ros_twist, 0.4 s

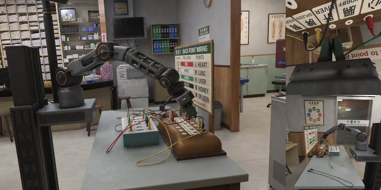R 649 -352 135, 51 -5 -86, 10 100 0, 11. Base. Camera 323 -1284 390, 11 98 -16, 99 -12 -6

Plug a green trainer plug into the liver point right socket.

twist: {linear: {x: 0.000, y: -0.002, z: -0.007}, angular: {x: 0.00, y: 0.00, z: 0.00}}
gripper: {position: 0.001}
cmd_vel: {linear: {x: 0.000, y: 0.000}, angular: {z: 0.000}}
